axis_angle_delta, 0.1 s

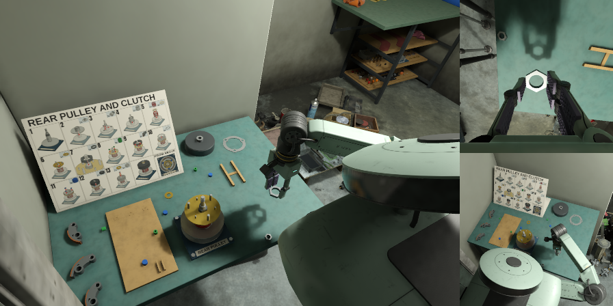R 487 -78 954, 0 0 -100, 99 12 0, 39. Base. Camera 51 379 1699, 60 -37 -71, -46 -88 7

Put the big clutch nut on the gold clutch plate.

position: 0.9 4.6 2.2; rotation: 0.05 -0.01 1.00 9.0; gripper: 3.3
